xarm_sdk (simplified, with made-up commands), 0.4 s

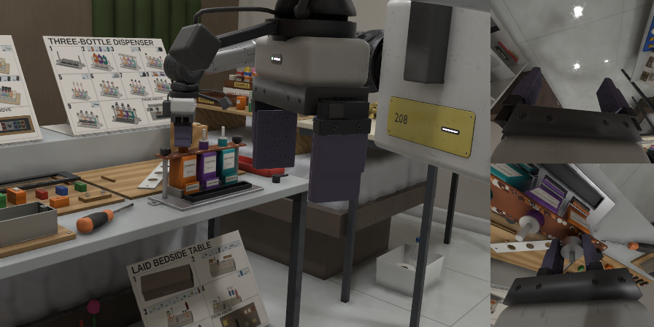R 351 -532 142, 0 0 -100, 35 94 0, 33. L 506 347 294, 0 0 -100, 0 -100 0, 94. Base. Camera 719 740 400, -37 -90 -23, -93 38 4
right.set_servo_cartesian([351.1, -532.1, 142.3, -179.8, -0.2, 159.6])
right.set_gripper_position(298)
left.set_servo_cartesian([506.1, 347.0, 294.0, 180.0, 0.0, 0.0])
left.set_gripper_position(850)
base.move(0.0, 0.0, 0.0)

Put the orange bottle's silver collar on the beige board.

right.set_servo_cartesian([351.2, -532.0, 177.4, -179.8, -0.2, 159.2])
right.set_gripper_position(0)
left.set_servo_cartesian([506.1, 347.0, 294.2, 180.0, 0.0, 0.0])
base.move(0.0, -0.1, 0.0)
